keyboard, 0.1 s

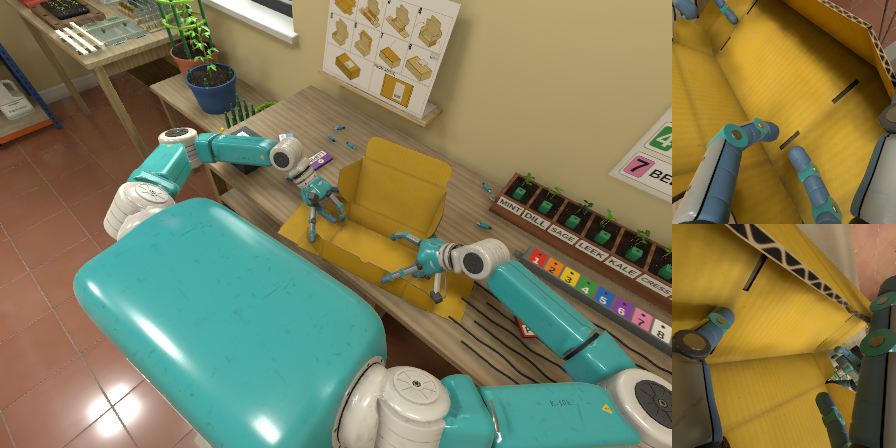R 187 676 430, -51 72 48, -53 -70 48, 100, tips 0 -61 124, 92 0 113, 0 53 123, -93 0 110. L 21 686 550, 60 70 -38, -53 -1 -85, 126, tips 0 100 104, 15 0 123, 0 -98 106, -15 0 123. Base. Camera 733, 2 79 61, 100 -3 0

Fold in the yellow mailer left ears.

R> z4 L> a10 s2 q1
